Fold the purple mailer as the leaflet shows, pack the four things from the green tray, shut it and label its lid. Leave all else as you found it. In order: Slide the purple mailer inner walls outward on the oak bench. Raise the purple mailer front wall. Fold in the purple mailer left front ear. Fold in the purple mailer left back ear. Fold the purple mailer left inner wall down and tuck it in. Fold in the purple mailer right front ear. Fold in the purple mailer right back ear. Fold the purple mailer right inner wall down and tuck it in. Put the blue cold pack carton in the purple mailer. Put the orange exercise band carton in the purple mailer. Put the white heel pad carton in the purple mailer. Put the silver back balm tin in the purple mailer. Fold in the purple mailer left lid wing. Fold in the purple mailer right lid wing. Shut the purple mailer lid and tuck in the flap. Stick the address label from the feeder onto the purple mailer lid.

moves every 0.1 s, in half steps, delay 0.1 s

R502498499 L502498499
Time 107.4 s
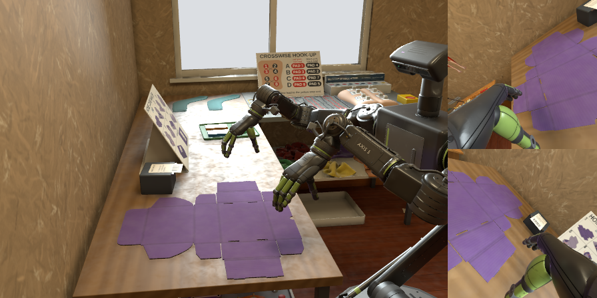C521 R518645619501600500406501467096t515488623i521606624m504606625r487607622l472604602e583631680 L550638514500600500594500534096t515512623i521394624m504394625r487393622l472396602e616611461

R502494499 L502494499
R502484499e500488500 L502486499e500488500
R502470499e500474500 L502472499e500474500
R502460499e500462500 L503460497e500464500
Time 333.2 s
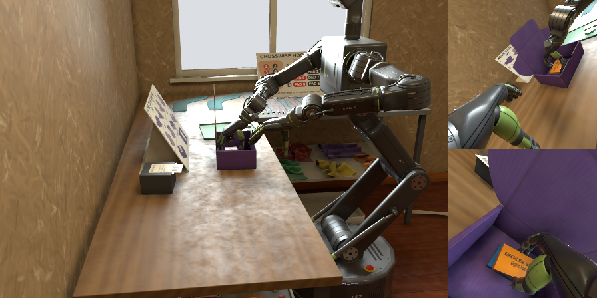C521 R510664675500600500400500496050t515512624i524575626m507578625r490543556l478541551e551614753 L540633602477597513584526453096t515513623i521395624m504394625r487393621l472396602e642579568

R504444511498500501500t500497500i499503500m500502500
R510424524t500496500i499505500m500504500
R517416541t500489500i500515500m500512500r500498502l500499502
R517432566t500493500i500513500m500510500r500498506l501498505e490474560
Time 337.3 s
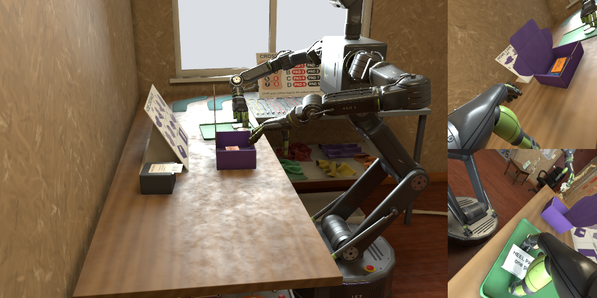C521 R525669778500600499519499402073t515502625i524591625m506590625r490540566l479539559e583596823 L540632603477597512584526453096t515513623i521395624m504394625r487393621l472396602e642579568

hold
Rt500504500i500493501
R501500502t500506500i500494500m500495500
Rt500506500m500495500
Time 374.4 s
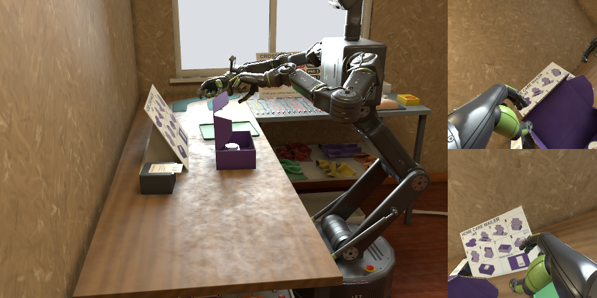C521 R484623743482547414402500521062t515508624i524585626m506586625r490541566l478539560e581600821 L513601659439578512576563481030t516476625i524432626m507430625r490460566l478461559e596591578

L503502581507454527500t500490498i499506499m499505499r500500499l500500499
L494508552504472518500t501484495i499508498m499508498r500500497l500500497
L481514519500490506500t502479493i499511497m499511497
R505496496 L472518497t499509502i501495501m501497501r500500502l500500501e496500508
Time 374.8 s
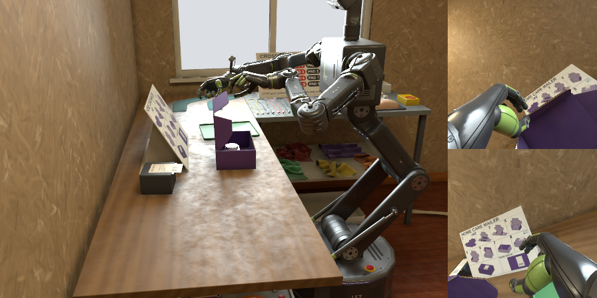C521 R484623743482547413402500520062t515508624i524585626m506586625r490541566l478539560e581600821 L511602672426567497567574503006t516460621i523441623m506438623r490460564l479461557e576607599

L471518495m501493503r500500502l500500502e498498501
L470516497r500500502e499502503
L472516499500500500500i500497501r500500501l500500501e499504504
L483510499
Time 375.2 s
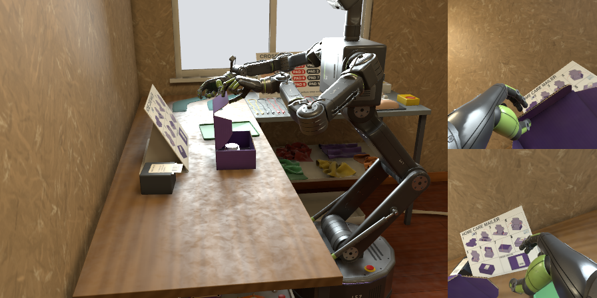C521 R484623743482547414402500520062t515508624i524585626m506586625r490541566l478539560e581600821 L504606672426567497567574503024t515472624i524434625m507434625r490460565l478461559e575608600

hold
hold
hold
hold
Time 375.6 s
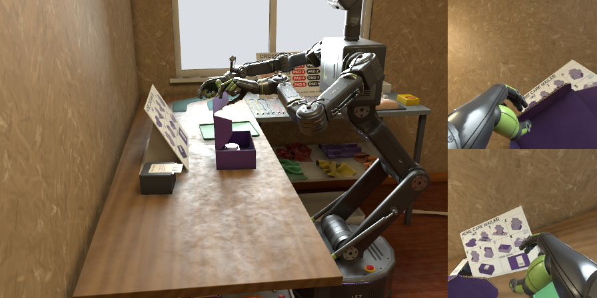C521 R484623743482547414402500520062t515508624i524585626m506586625r490541566l478539560e581600821 L502607672426567497567574503025t515473624i524433625m507433625r490460566l478461559e575608600

hold
L503496497
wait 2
L501498497
hold
Lt500496500i500505500m500505500
hold
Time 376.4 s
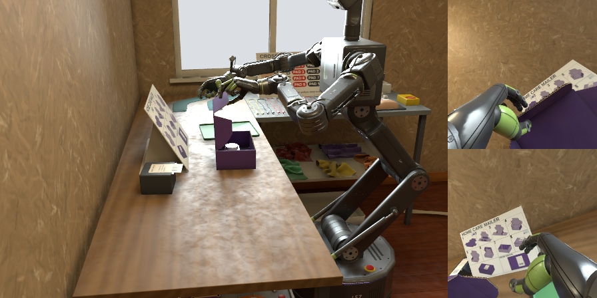C521 R484623743482547414402500520062t515508624i524585626m506586625r490541566l478539560e581600821 L502607671426567497567574503025t515473624i524433625m507434625r490460566l478461559e576608600

Li500505500m500506500
Lt500497501i500506500m500506500
Lt500497501i500505500m500505500
Lt500496500i500506500m500506500
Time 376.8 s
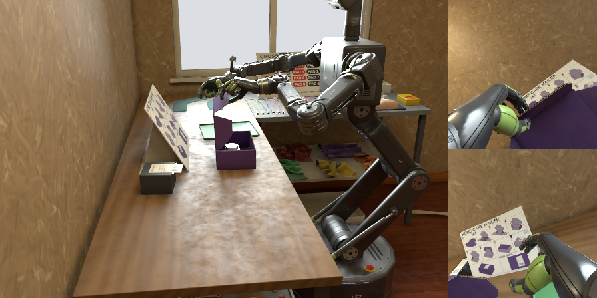C521 R484623743482547414402500520062t515508624i524585626m506586625r490541566l478539560e581600821 L502607671426567497567574503013t515469625i524441626m507441626r490460566l478461559e576608600

Lt500494500i500506500m500506500
Lt500494500i500506500m500506500
Lt500495500
Lt500498499i500502499m500502499
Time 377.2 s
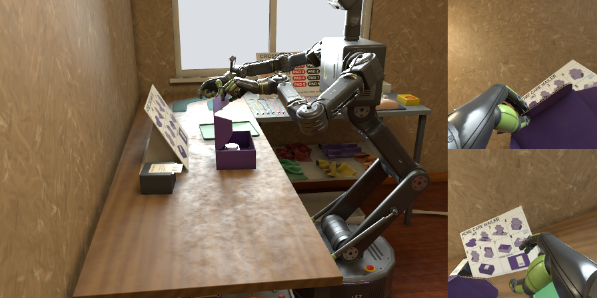C521 R484623743482547414402500520062t515508624i524585626m506586625r490541566l478539560e581600821 L502607671426567497567574503001t515464625i524447626m507448626r490460566l478461559e576608600

Lt501490496i499505498m499505497r500500499l501500499
Lt502482493i498508496m499509495r500500497l501500497
Lt503477491i497510496m499510494
Lt502479491r500500497l501500497
Li497510496r500500497
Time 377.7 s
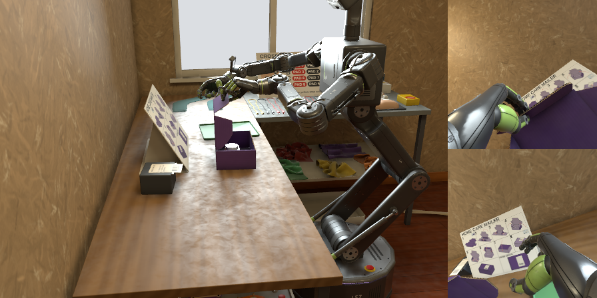C521 R484623743482547414402500520062t515508624i524585626m506586625r490541566l478539560e581600821 L502607671426567497567574503000t515462624i524449625m507449625r490460564l479461557e576608600

Lm498510495r500500497l500500498
Lr500500497l500500498
R498498494498500501500 L504500499501500502500
R480506471494500500500 L508512498499500517500r500499497l500499498
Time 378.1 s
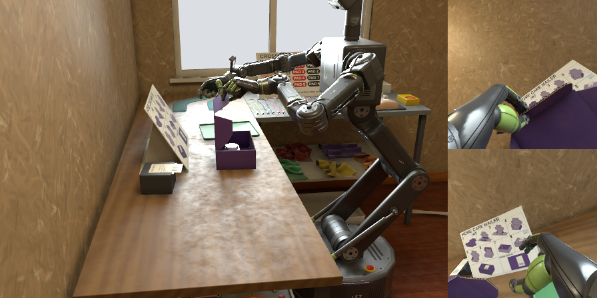C521 R484623743482547414402500520062t515508624i524585626m506586625r490541566l478539560e581600821 L502607671426567497567574503000t515462624i523449625m507449625r490460560l479461554e576608600

R461516445489500499500 L514526498499500534500
R458520430487500500500 L514536498499500542500
R466518427489500499500 L510542497500500544500r500499499l500499499e530544503
R481514424494500500500 L504546499498500545500e524538509
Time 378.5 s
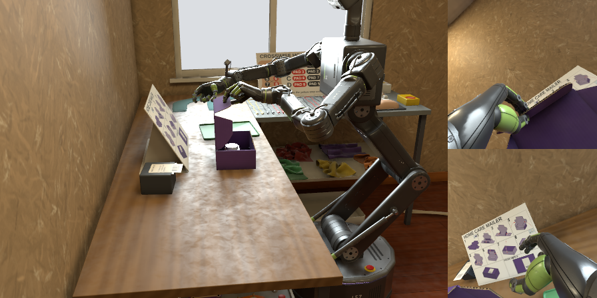C521 R478626733482541410402501520062t515508624i524585626m506586625r490541566l478539560e574606814 L504610671414550497550587502000t515462624i523448625m507449625r490459558l479460552e581615600

R494508424 L502546499498500540500e518534515
R501504451498502501500 L502532499499500523500m498511494r499499499l500499499
R503500482 L500518500498500507500
L500510500
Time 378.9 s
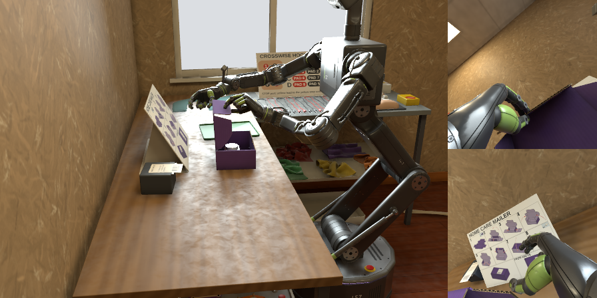C521 R475628719482538409402502520062t515508624i524585626m506586625r490541566l478539560e569613804 L504616671403524496524597502000t515462624i523448626m508447625r490459557l478458551e584621602

hold
R504500499
R520500498501498497500
R537500498499496496500
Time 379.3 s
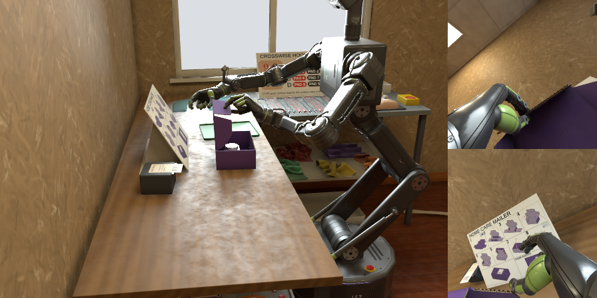C521 R476628719482537409402502520062t515508624i524585626m506586625r490541566l478539560e569613804 L504616671403523496523597501000t515462624i523448626m508447625r490458556l478458551e584622602

R547498495497496499500
R547496489496494499500
R544496479496492499500t499497500
R537496473496492501500
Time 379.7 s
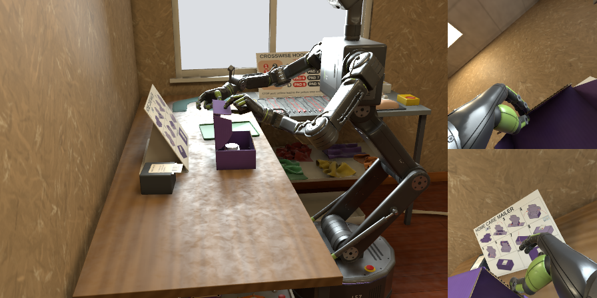C521 R485628718486536408402505517060t515511624i524585626m506586625r490541566l478539560e574615807 L504616671403523496523597501000t515462624i523448626m508447625r490458556l478458551e584622602

R531498467496488501500t500495500
R524498458496482501500t500494500
R517498455496480501500t500493500
R512498454496480499500t500493500
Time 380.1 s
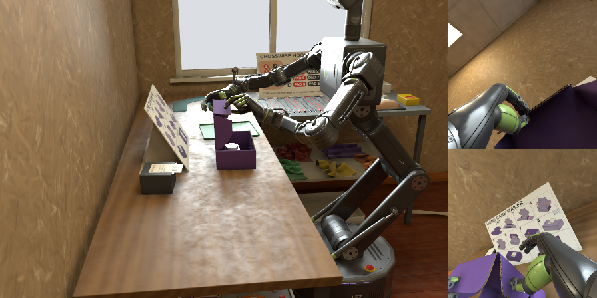C521 R492628710495533406400504506060t514510624i524585626m506586625r490541566l478539560e573614807 L504616671403523495523597501000t515462624i523448626m508447625r490458556l478458551e584622602

R504498454496484499500e467478483
R498498456498490501500t501496500e472492478
R499498471t502498500e484500484
Rt502500500
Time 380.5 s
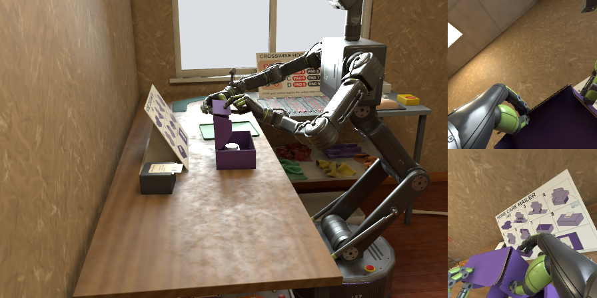C521 R493628701505531405400504496066t514504624i524585626m506586625r490541566l478539560e567610804 L504616671403523496523597501000t515462624i523448626m508447625r490458556l478458551e584622602

hold
R502498499t502502500
Rt502503501
Lt502479492i498510496m497513493r500499499
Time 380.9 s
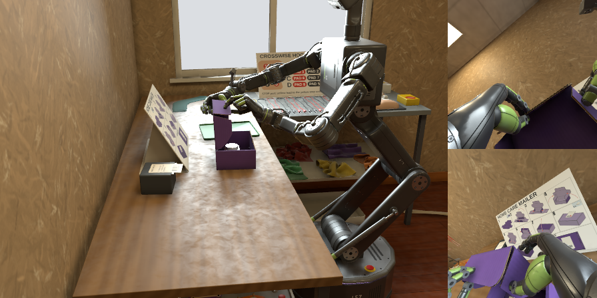C521 R493628701505531405400504496066t514505624i524585626m506586625r490541566l478539560e566611803 L504616671403523496523597501000t515462624i523448626m508447625r490458556l478458551e584622602

Rt501507500i500495499m500494500
R499498498t501511500i500489500m500488501
R498498494i500488500m500488500 Lm504511495
Rt500511500i500488500m501488500
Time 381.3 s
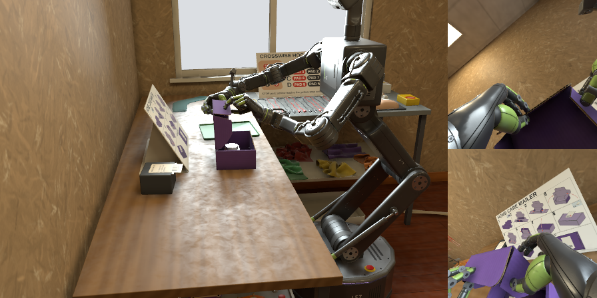C521 R493628701505531405400504496052t515511625i524578625m506577626r490541566l478539560e566611803 L504616671403523496523597501000t514463624i524448626m501447625r490457556l478458551e584622602

R496498495t500510500i500488500m501488500
R497498497t500511500i500488500m500488500 Lt501480492i496511495m501513493
R498498494t501500500i500494500m500494500
Rt501505499i499501499m500501499l501500499
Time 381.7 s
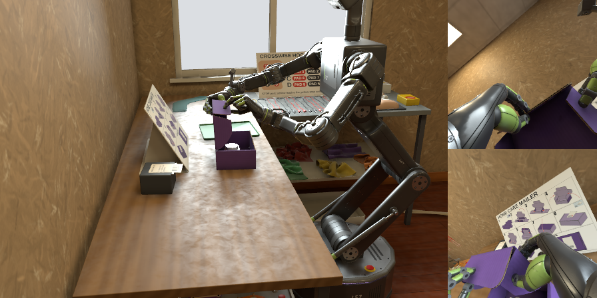C521 R492628700505531405400504496030t514518625i524563626m506563626r490541566l478539560e566611802 L504617671403523495523597501000t516462624i524448626m509447626r490457556l478458551e584622602

R498498494t501506498r500500499l501500498
R498498494t501512498i499496499m500496498r500500498
R498498494m500494499r500500498
R498498494l500501499
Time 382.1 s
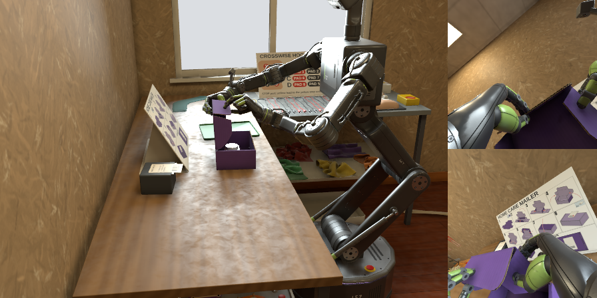C521 R492628699505531405400504496025t514522624i523562625m507562624r490540564l479539558e565611802 L504616671403523495523597501000t516462624i523448625m509447626r490457556l478458551e584622602

hold
Ri500498500
R502498499i500498500m499498500 L502498499500500500500
Rt501506500
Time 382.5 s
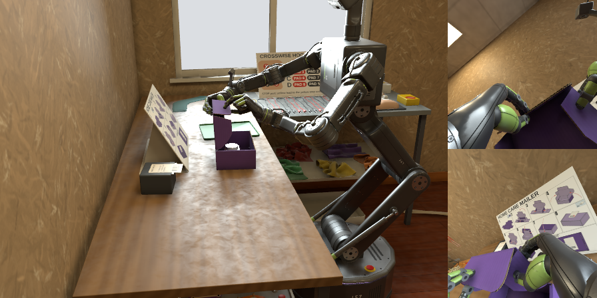C521 R491628698505531405400504496020t514524624i523559625m507559624r490541563l479540557e565611801 L504616671403523495522597501000t516462624i523448625m509447626r490457556l478458551e584622602

Rt501507499i500497499m500497499 Li498510496m496515492
Rt501509499i500496499m500496499r500500499
Rt501510498i500495499m500495499l500500499 Lm498513493
Rt501510498i499494499m500494498 Lt503480492m501511494
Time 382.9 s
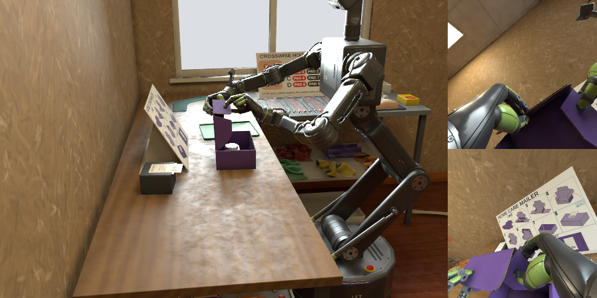C521 R491628698505531405400504496017t514527624i524558625m506558625r490541563l479540557e565611801 L504616672403522496522598501000t514462624i523448625m504448625r490457556l478458551e584622602

Rt501510497i499493498m500493497r500500499 L499506496t504471487i497515494m499516491r500500501
R502498499t501511498i499492498m499492497r500501499 L497514499500500494500t505464480i496518491m497521487
R499498498m499492497r500501499l500500499 L497518497499500492500t505463480i496519491
R501498496499498498500t501510498i498491497m499491497 Lm497522486r500499500
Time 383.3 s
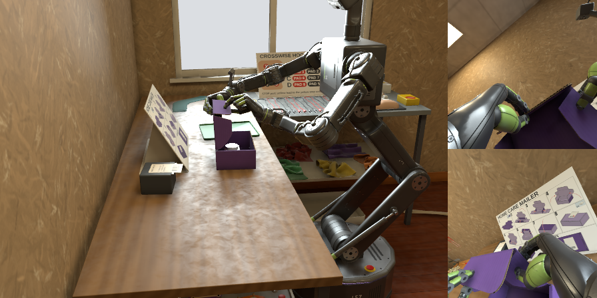C521 R491628699505531405400504496010t515532623i524556625m506556624r490541562l479540556e565611801 L504616671403523496523597501000t515461624i523449625m507447626r490457556l478458551e584622602

R501500496t501512497i498490497m500490497r500500499 L497514497t505463479i495518491
R500498494t501512496i498490496m500490496 L497514497500500494500
R502498493t501513496r500500499l501500499
R504498492t501512496i498491496m499491495r500500498
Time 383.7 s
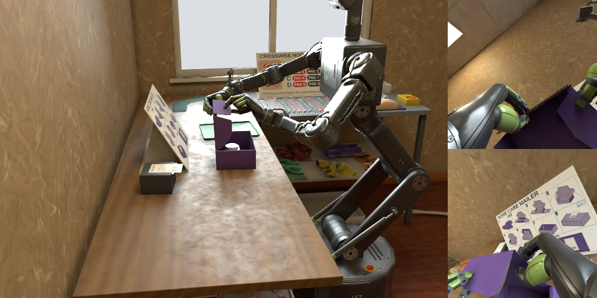C521 R490628698506531405400505496001t515536623i523552624m507552624r490541561l478540555e564611801 L504616671403523496522597501000t515461624i525448626m506447626r490457556l478458551e584622602

R503498491t501512496r500501498l500501498
Rt502514495r500501498l500501498
R503498489t501511496i499493497m498493497r499501498l500501498
R502498487t501508497i499495498m499495498r499501498l500501498
Rt501506498i499496499m499496498r500501498 L497514499
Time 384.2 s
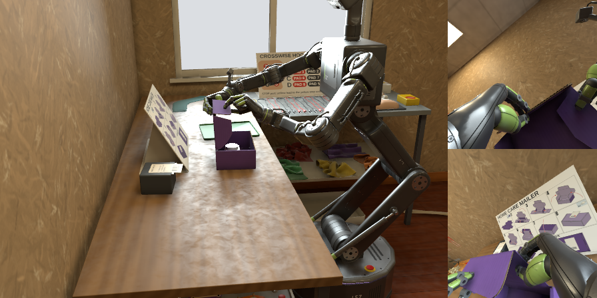C521 R490628698505531405400505496001t514535623i523551624m506551623r490542558l478541552e564611800 L504616671403522496522597501000t515461624i525448626m506447626r490457556l478458551e584622602

Rt501506498r500501498
R503498489
Rt501505499
Rt501507498
R503498491t501504499i500498499m500498499 L497512499499500492500t503478491i496510496m499513493
R504498494t500501500i500499500m500499500 L497508499499500485500t500498500i500501500m500501500
R504498499t500498500i500502500m500502500 L497502499498500482500t499502500i500498500m499498500
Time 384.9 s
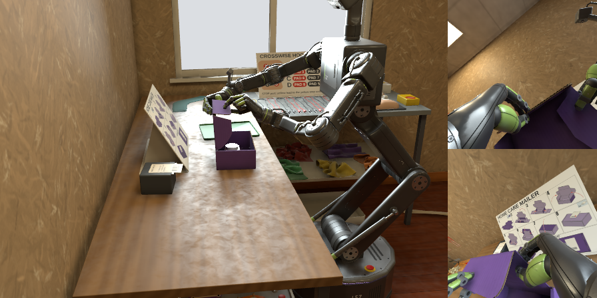C521 R490627698506531405400505496002t514534623i523552624m506551623r490543556l478542551e564611800 L504616671403523496523597502000t516461624i525448626m508447626r490457556l478458551e584622602

R503498503t500496500i500504500m500504500 L497496499499500484500t499503500i501496500m498497500
R504498507t500491500i500514500m500513500r500499502l500499501 L497488497500500481500t499508499i501490499m499491499r500501502l500501501
R504498511t501482501i501522500m500520501r500497503l501498503 L497480497501500477500t500520499i501478499m500479499r500502503l500502504
R502498518t501481501i500519500m500519501r500497504l501498506 L497474499501498472500t500521500i498473498m499473498r500503504l501503504
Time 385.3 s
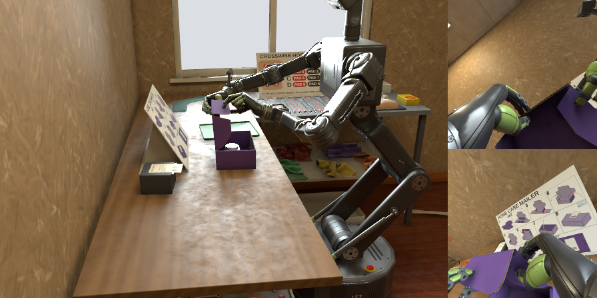C521 R490628698506531405400505495014t514529623i523558625m506558623r490543556l478541551e564610801 L503616671406534496534594501010t515466624i526441626m507441626r490457557l478458551e584620601

R502496527t502484500i500509500m500510501r500499506 L496468499503498470500i498475496m498475497r500503504l501501505e476468497
R504494532t502490500r500500505 L502462499502500468500i498492499m499492499r500502504
R505494534t500501501r500500504l500500502 L513456500500500468500i499503501m500503501r500500502l500500503
R505494534t499509501l500500502 L525450500500500468500r500500502
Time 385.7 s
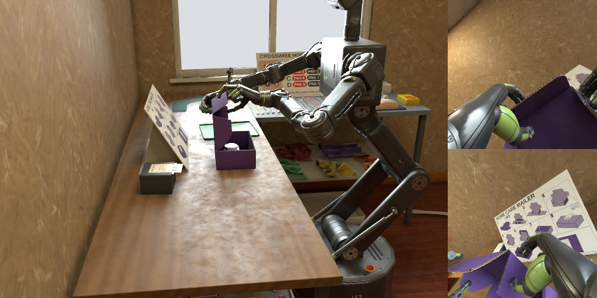C521 R490627704506531405400505495052t516508624i524576625m506576625r490540563l479539557e566610804 L503611671416554496554584503059t515486624i524413623m505413623r490461562l479460557e580614600

R505494534t499510500r500500502 L532444500502500468500i500504501m501504501r500500502l500500502
R488504529509494503500t500507500 L523448505501500470500r500500502e466454511
R456524521525484506500 L497462516501500477500l501500501
R435538508535476510500 L471474522500500481500r500499501
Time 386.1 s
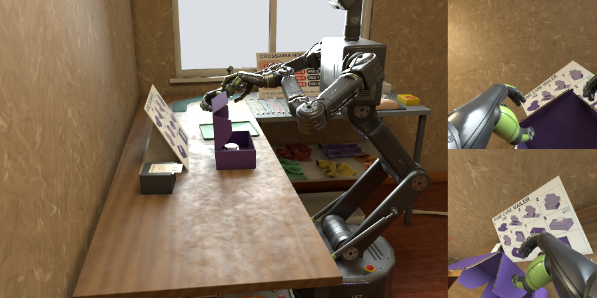C521 R490627711507533406400504494043t515517624i524576625m506575625r490540566l479539559e569610807 L508601671430572497572570503053t515487624i524419625m507419625r490461565l478461559e574606601

R438544497535474510500 L464478524501500483500
R454550481528478510500 L466476524501500485500
R481558460517488507500 L468474525501500485500
R499566439508496504500 L470480523502500487500
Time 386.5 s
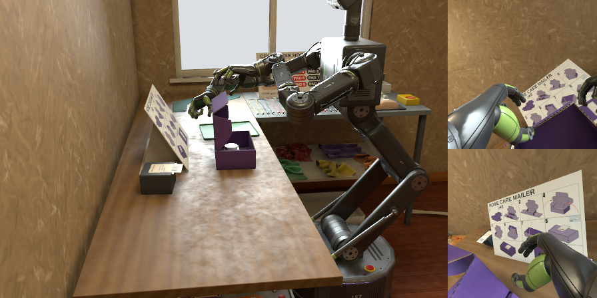C521 R477638711520554418403501477042t515519625i524576625m506575625r490540566l479539559e559611792 L501596677441581497580559504053t515487624i524419625m507420625r490460566l479461559e566600609

R506566429 L469488521501500491500
R509560419503500501500e489522440 L466502518500500494500
R511548412e489516440 L465514514
R511532425e491512448 L471516509
